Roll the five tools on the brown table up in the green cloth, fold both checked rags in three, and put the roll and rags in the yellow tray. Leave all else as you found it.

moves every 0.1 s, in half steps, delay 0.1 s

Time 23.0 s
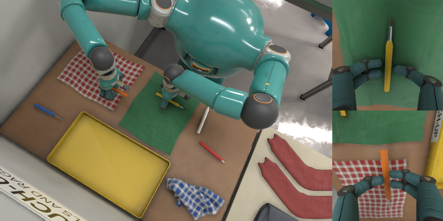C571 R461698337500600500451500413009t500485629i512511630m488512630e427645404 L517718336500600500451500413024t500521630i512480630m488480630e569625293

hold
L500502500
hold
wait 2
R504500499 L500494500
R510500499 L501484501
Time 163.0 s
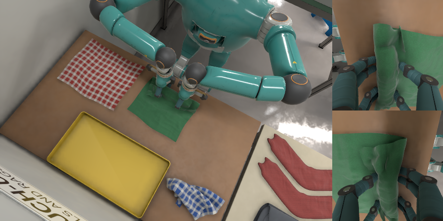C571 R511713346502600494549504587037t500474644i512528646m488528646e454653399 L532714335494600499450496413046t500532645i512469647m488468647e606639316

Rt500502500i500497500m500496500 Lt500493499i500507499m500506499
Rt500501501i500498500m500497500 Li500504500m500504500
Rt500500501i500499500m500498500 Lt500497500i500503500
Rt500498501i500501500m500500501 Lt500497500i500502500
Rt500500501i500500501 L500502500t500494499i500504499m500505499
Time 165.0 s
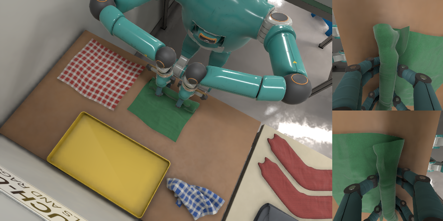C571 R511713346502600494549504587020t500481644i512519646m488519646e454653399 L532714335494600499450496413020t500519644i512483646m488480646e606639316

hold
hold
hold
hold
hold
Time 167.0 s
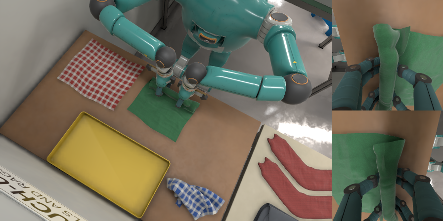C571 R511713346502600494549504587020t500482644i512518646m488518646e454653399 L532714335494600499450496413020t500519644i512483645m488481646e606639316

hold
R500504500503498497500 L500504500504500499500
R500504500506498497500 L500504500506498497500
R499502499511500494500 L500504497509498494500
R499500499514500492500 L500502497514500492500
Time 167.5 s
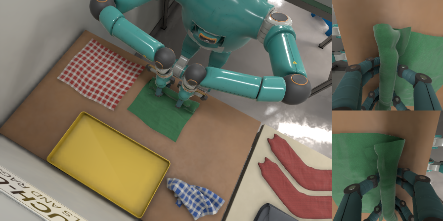C571 R511713346503600496549502587019t500482644i512518646m488518646e454653398 L532714335495600501451499413020t500519644i512483645m488481646e606639316

R500500497517500489500 L499500499519500490500
R500498497519500487500 L499498499520500489500
R499498496520500489500 L499496499520500489500t500496499m500504499
R499498496520500489500t500503500 L499498499521500488500t500496499i500502500m500504499
R499498496521500488500t500504500i500497500m500498500 L497498497521500488500t500495499i500503500m500505499
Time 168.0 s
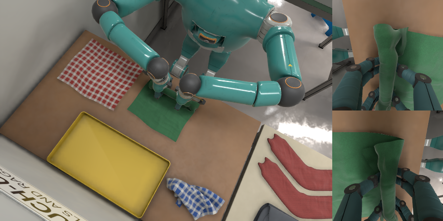C571 R511712345513598513548482586018t500483644i512517646m488518646e455656396 L532713335504598519452518414018t500518644i512484645m488481646e603642315

R497498497520500489500t500504499i500496499m500497499 L497498497520500489500t500494499i500504499m500506499
R499498499520498489500t500505498i500495499m500495499 L497498497520500489500t500493498m500507498
R499498499520500489500t500503499i500497499m500497499e516506482 L497498497519500487500t500492497i500505498m500508498
R499500496520500489500t500502500m500498500 L499500496519500487500t500493497i500506498m500507498
R499500496520500489500t500502500i500498500m500498500 L499500496520500489500t500495499i500505499
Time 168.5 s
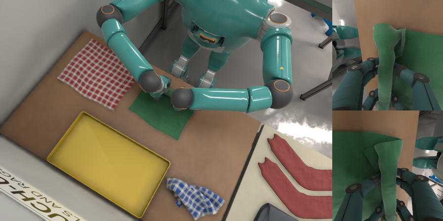C571 R511711345524592532545461580013t500486644i512515645m488516645e459659392 L531712334515592537455539420011t500513643i512486645m488484646e598647315

R499500496520500489500t500503500i500497500m500497500 L499500496520500489500t500497500i500503500m500504499
R497498497520500489500t500504499i500496499m500496499 L499500499520500489500m500504499
R497500497520500489500t500505499i500496499m500496499 L499500499520500489500t500498500
R499500496520500489500t500503499m500497499 L497500497519500487500t500499500i500501500m500503500
R499500496520500489500t500501500i500499500m500499500 L497500497519500487500t500499500m500502500
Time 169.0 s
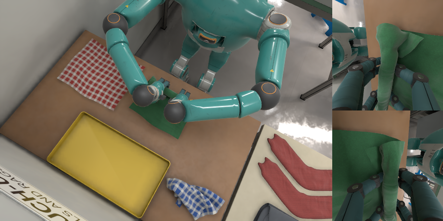C571 R511711344533581548540442571009t500488644i512513645m488514645e464663387 L531712334523581553460558429011t500514644i512487646m488484646e591653316

R497500497519498487500t500500501e524504482 L499500496520500489500t500500501
R497500497520500489500t500499501i500500501m500500501e529496478 L499500496520500489500i500501500
R500500497520500489500 L497500497519500490500t500501500i500499500m500501500
R501502499520498489500e533498482 L497500497516500490500
R499502499517500492500e533482479 L499500499514500492500
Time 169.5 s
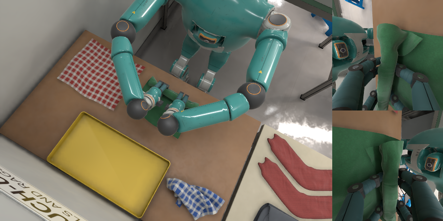C571 R511710344541567562532426559011t500486645i512513646m488514646e471665381 L531711333531568567467574441013t500516645i512486646m488484646e583660319

R499498496510500496500e528474483 L499500499510500493500e479508512
R500500497506500497500e521482488 L499500499507500496500t500499500
Re510490496
hold
hold
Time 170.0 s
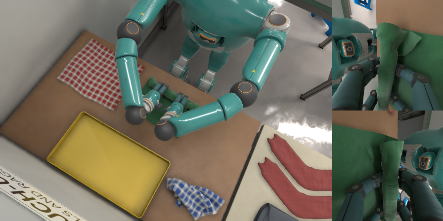C571 R510710343543561566530421553011t500486645i512513646m488514646e478661378 L530711333534561572470579447014t500516645i512485646m488484646e578663321

hold
Lt500498500i500502500m500502500
Lt500495498i500504499m500505499
Lt500491497i500507498m500508498
Lt500490496i500508497m500509497
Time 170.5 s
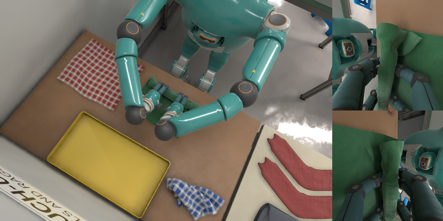C571 R510710343543561566530421553011t500486645i512513646m488514646e478661378 L531711333534561572470579446012t500515645i512486646m488485647e578663321

Lt500490496
L500502497e493496501
Le494492503
L499502499
hold
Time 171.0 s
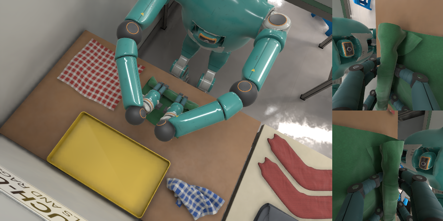C571 R510710343543561566530421553011t500486645i512513646m488514646e478661378 L530711332534561572470579446009t500513644i512488646m488486647e577662322

hold
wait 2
R500498500t500499500i500501500m500501500
R499496499t500496500i500504500m500504500
R497494497t500492500i500508500m500508500
R497492494497502500500t500496500i500504500m500504500
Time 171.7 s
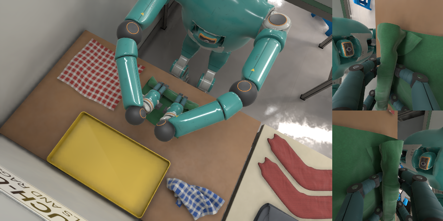C571 R510710343543561566530421553013t500484645i512514646m488515646e478661378 L530712332534561571470579446009t500513644i512488646m488486646e577662322

R496490493t500489500i500510500m500510500e506484497
R494488494496500501500t500483500i500517500m500516500
R496490493494500503500t500482500
R496494493496500504500t500490500
R496496493497500503500 Lt500495498i500504499m500505498
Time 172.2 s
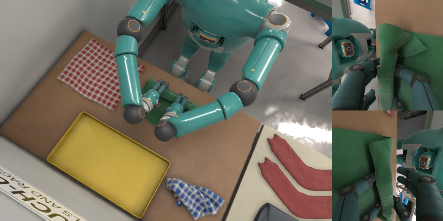C571 R509707342543564564531423556048t500466646i512531647m488531647e479658378 L530712332534561571470579446009t500513644i512488645m488486646e577662322

R497496494496500501500m500502500 Lt500498500i500502500m500503499
R500498497496500501500
R499498499
Lt500496499
Li500503499m500504499
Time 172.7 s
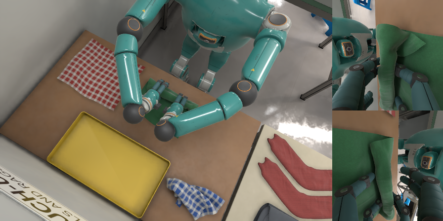C571 R508707340542566562532425558056t500462646i512536646m488536647e479656378 L530712332534561571470579446010t500514645i512488646m488486646e577662322

Lt500495498
hold
Lm500505498
Li500504499
R500500500499500501500 Lt500495498
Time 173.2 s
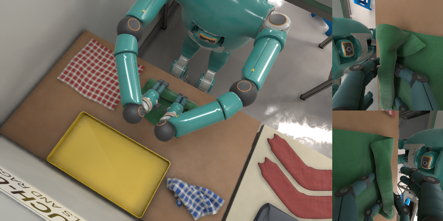C571 R508707340542566562532425558056t500462646i512536646m488536647e479656378 L530712332534561571470579446009t500513645i512488646m488486647e577662322

R501500501497500503500
R501500501491500506500
R501500501484500510500
R503498503479500512500
R503496503474500514500e470452529
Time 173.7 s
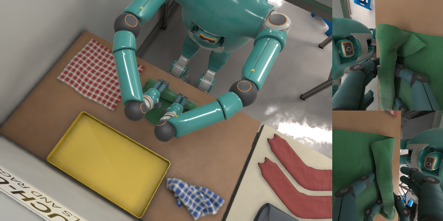C571 R508707340538572558535431563056t500462646i512536646m488536647e476653380 L530712332534561572470579446009t500513645i512488646m488486646e577662322

R503496506472500517500
R503498506470500518500
R501500504469500517500e476452535
R503498503470500515500
R504498504472502517500
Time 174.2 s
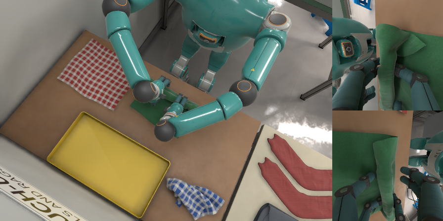C571 R509707341526589536544456578056t500462646i512536646m488536647e468640389 L530712332534561572470579446009t500513645i512488646m488486646e577662322

R501500504472502517500
R501500504470500518500
R501500504470500518500e493462530
R503498506470500518500
R503500506472500517500
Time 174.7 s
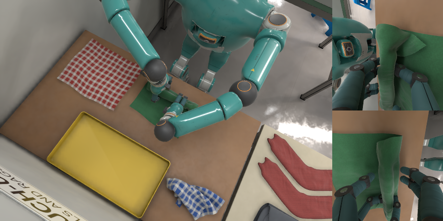C571 R509707341511599510549486586056t500462646i512536646m488536647e464630397 L530712332534561572470579446009t500513645i512488646m488486646e577662322

R501502504472500517500
R501502504472500517500e505464523
R503500506472500517500
R503500506470500518500e501484513
R503502503469500517500e493502507 L500500500
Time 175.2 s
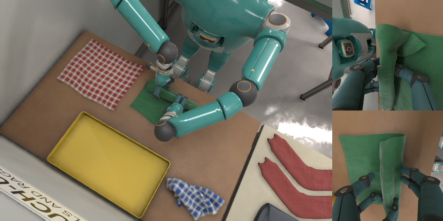C571 R509707342496598483548517586056t500462646i512536646m488536647e465621403 L530712332534561572470579446009t500513645i512488646m488486646e577662322

R501504504470500515500e491510503
R501502504470500518500e496510496
R501502501470500518500
R501502501472500517500
R503502503474500514500
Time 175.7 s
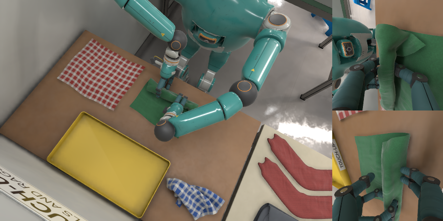C571 R509707343481588456543548577056t500462646i512536646m488536647e464622403 L530711332534561571470579446009t500513645i512488646m488486646e577662322

R503502503477500511500
R501502501484500507500
R500502500491500506500
hold
hold
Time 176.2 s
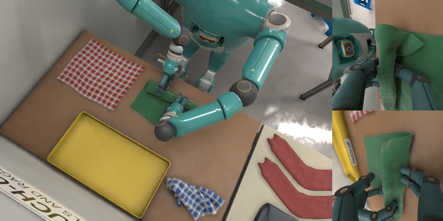C571 R510707343473577442538564567056t500462646i512536646m488536647e466623400 L530712332534561571470579446009t500513645i512488646m488487646e577662322

R499500499501502499500t500502500i500499500m500499500
R499502499504502496500t500503500i500498500m500498500
R497504497509500494500t500506499i500495500m500495500
R497504497513500493500t500502500i500499500m500499500
R497504497516500493500t500506499i500495499m500495499
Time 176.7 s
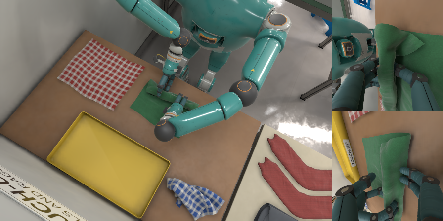C571 R510708343475579444539561569052t500465645i512534646m488534647e465623400 L530712332534561571470579446008t500513645i512488647m488487646e577662322

R500506497514500492500t500499500i500500501m500499500
R500504497511500492500i500501500
R499502499507500496500m500501501
Ri500501500
Rm500501500
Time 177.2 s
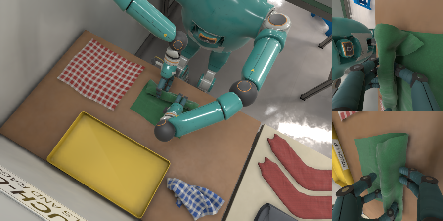C571 R509709342480586454543550575049t500466645i512533647m488532646e464624402 L530712332534561571470579446008t500513645i512488647m488487646e577662322

hold
hold
R501502501t500502500i500498500m500498500
R503502503501500499500t500504500i500497500m500496500e503496500
R503502503t500501500i500499500m500499500e503496500
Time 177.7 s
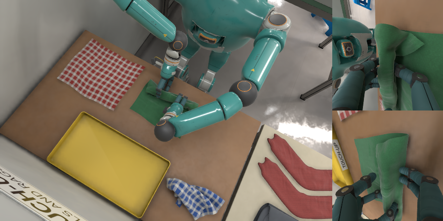C571 R509709342479586454543550575050t500466645i512533647m488533647e464624402 L530712332534561571470579446008t500513645i512488647m488487646e577662322

R501502501t500504500i500497500m500497500e503496500
R501502501i500497500m500497500
R501502501t500502500i500498500m500498500
R500500503t500504499i500496499m500496499
Rt500501500i500499500m500499500
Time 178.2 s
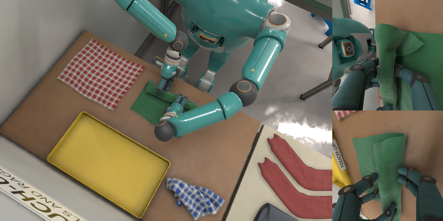C571 R510710343480587454543550575042t500471645i512529647m488529647e464623402 L530712332534561571470579446008t500513645i512488647m488487646e577662322

R500500500t500504499i500497499m500497499
Rt500503500i500497500m500497500
hold
Rt500502500i500497500
Rt500503500i500497500m500497500
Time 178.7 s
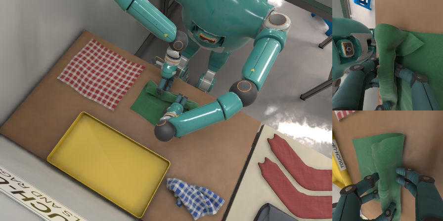C571 R510710343480587454543550575034t500475645i512525646m488526646e464623402 L530712332534561571470579446008t500513645i512488647m488487646e577662322

hold
Rt500503500i500498500m500497500
Ri500498500m500497500
Rt500502500i500498500m500496500
Rt500502500i500498500
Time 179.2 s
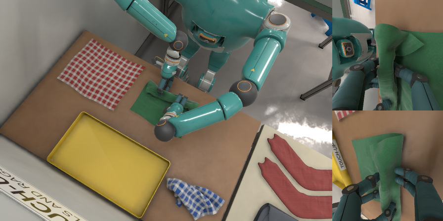C571 R510710343480587454543550575028t500478645i512522646m488523646e464623402 L530712332534561571470579446008t500513645i512488647m488487646e577662322

hold
hold
Lm500504499
Lt500495498
Rt500499500 Li500504498
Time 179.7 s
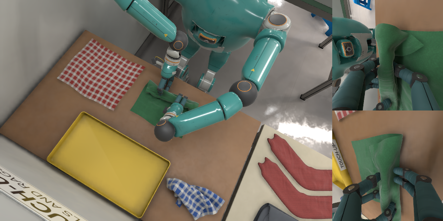C571 R510710343480587454543550575024t500480645i512521646m488521646e464623402 L530712332534561571470579446007t500512644i512488646m488488646e577662322

Li500505498
Rt500501500i500499500m500498500
Rt500503500i500498500 Lt500495498
Lm500504498
Ri500498500m500497500 Lt500494498
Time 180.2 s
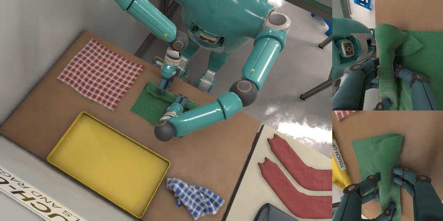C571 R510710343480587454543550575022t500481645i512520646m488520646e464623402 L530712332534561571470579446006t500511644i512488646m488488646e577662322

Rt500502499i500498499m500497499 Li500505498m500505498
Rt500503499m500496499
Ri500498500
hold
Li500505498
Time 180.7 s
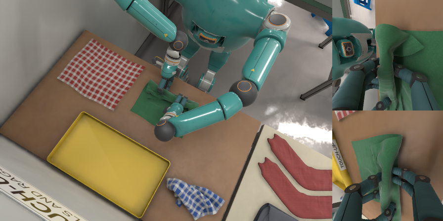C571 R510710343480587454543550575017t500483644i512517645m488518646e464623402 L530712332534561571470579446005t500511644i512489646m488488646e577662322

Rt500500501m500499500
L499498499t500499499i500501499m500501499
L499496499t500507501i500494500m500494500
L497492497497502500500t500512502i500490501m500490501e494486506
L497488494t500508502i500493501m500494501e493482507
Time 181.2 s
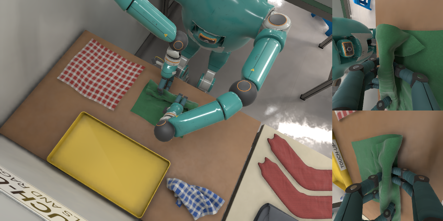C571 R510710343480587454543550575016t500483645i512517646m488517646e464623402 L530711332534561571470579446011t500514644i512486646m488486645e577662322

Rt500499500 L496488493496500501500t500513501i500488501m500489501e496484504
L494492491494500503500t500517500i500483500m500483500
L494492491493500504500i500484500
L496494493493500504500
L496494493493500504500
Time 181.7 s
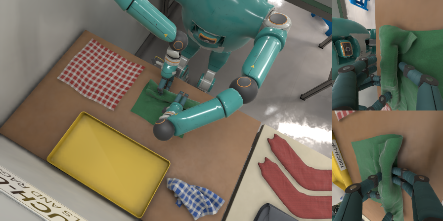C571 R510710343480587454543550575017t500482645i512517646m488517646e464623402 L529709330533566568468575442051t500535646i512467647m488467647e576658323

L496496493496500504500
L497498494497500503500
hold
hold
hold
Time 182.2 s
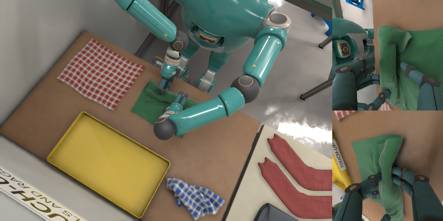C571 R510710343480587454543550575017t500482645i512517646m488517646e464623402 L528708329531569566466572440056t500537646i512464647m488464646e576656323

hold
hold
hold
L500500500496500501500
L500498500491500506500
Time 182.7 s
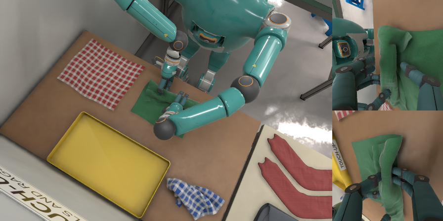C571 R510710343480587454543550575017t500482645i512517646m488517646e464623402 L528708329531569565466572440056t500537646i512464647m488464646e576656323

L501498501486500508500
L503498503480500511500
L501498501476500515500
L501498504472500517500
L501498504470500518500
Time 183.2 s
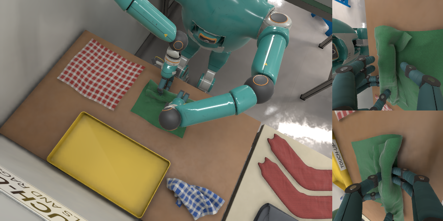C571 R510710343480587454543550575017t500482645i512517646m488517646e464623402 L528708329524582552459557428056t500537646i512464647m488464646e584649320

L503500503470500518500
L503502503472500517500
L503502503472500517500
L504502504470500518500e537458503
L503502506470500518500
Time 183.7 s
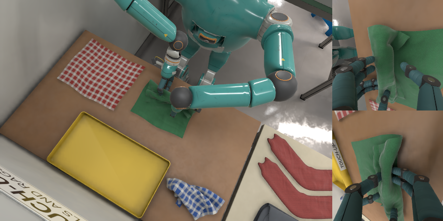C571 R510710343480587454543550575017t500482645i512517646m488517646e464623402 L529708329509596527453528416056t500537646i512464647m488464646e595639318

L503500506470500518500
L504502504469500517500
L503502506469500517500
L503502506472500517500
L501502504472500517500
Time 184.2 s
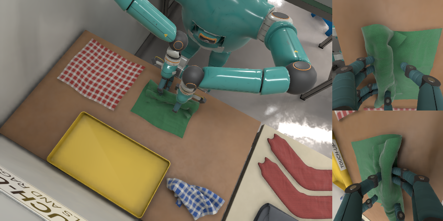C571 R510710343480587454543550575017t500482645i512517646m488517646e464623402 L529709330493600498451495413056t500537646i512464647m488464646e603629320

L503502503472500517500
L503502506470500518500
L504502504472500517500
L503502503473500515500m500499501e496480513
L501506501477500514500
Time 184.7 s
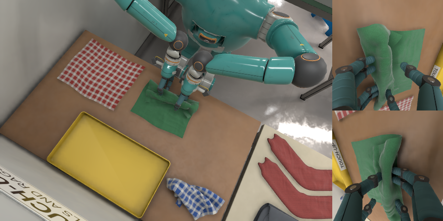C571 R510710343480587454543550575017t500482645i512517646m488517646e464623402 L529709331478593472454464419055t500537646i512464647m488466645e606623323

L501508501483500508500
L503508500490500504500m500496502
L500508497494498503500m500494502
Lm500493502
Li500497501m500492502
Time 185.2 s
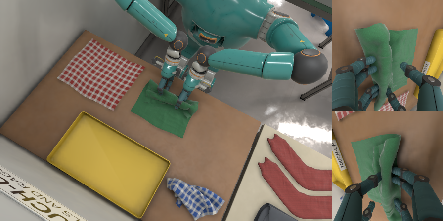C571 R510710343480587454543550575017t500482645i512517646m488517646e464623402 L530708331472588462457453423053t500537646i512466646m488468646e605621324

Lm500491502
Lm500490502
Ri500501501m500501501 Lt500503500i500494500m500486501
Rt500496501i500504501m500504501 L501510496500500497500t500507500i500489500m500481501
R499500499501498499500t500491501i500509501m500509501 L501510496i500488500m500479501
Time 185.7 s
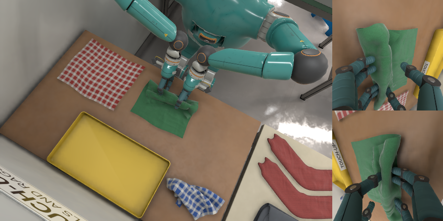C571 R510710343480587454543550575018t500482645i512517646m488517646e464623402 L529708331471588462457453423057t500538646i512463647m488466646e605621324

R499500499504498499500t500487500i500512500m500512500 L501508496501500496500i500488500m500479501
R499498499506500497500t500489500i500511500m500510500 L503506497503498494500i500489500m500479500
R500498497507500496500i500507500 L504504499503498494500m500480500
R499498496507500496500m500503500 L504502499503500494500i500496500e502510493
R500498497507500496500 L501500496504500496500i500504500m500493500e504514490
